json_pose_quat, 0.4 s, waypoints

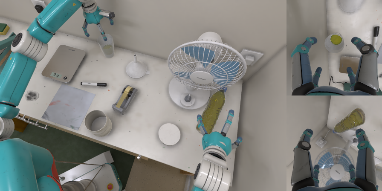R 741 -67 1083, 70 43 -56, -52 85 0, 126, tips 0 -72 123, 73 0 123, 0 72 123, -73 0 123. L 540 564 1069, 10 10 -99, 3 -99 -10, 110, tips 0 62 123, 62 0 123, 0 -62 123, -62 0 123. Camera 453 -73 1660, 18 37 -91, 89 -45 -1
{"right": {"position": [0.741, -0.067, 1.083], "rotation": [0.450, -0.239, 0.851, 0.127], "gripper": 0.126, "thumb": [0.000, -0.072, 0.123], "index": [0.073, 0.000, 0.123], "middle": [0.000, 0.072, 0.123], "ring": [-0.073, 0.000, 0.123]}, "left": {"position": [0.540, 0.564, 1.069], "rotation": [0.049, -0.997, -0.012, -0.050], "gripper": 0.110, "thumb": [0.000, 0.062, 0.123], "index": [0.062, 0.000, 0.123], "middle": [0.000, -0.062, 0.123], "ring": [-0.062, 0.000, 0.123]}}

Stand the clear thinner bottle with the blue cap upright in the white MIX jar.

{"right": {"position": [0.740, -0.067, 1.031], "middle": [0.000, 0.073, 0.123]}, "left": {"position": [0.541, 0.564, 1.068], "thumb": [0.000, 0.061, 0.123], "index": [0.061, 0.000, 0.123], "middle": [0.000, -0.061, 0.123]}}
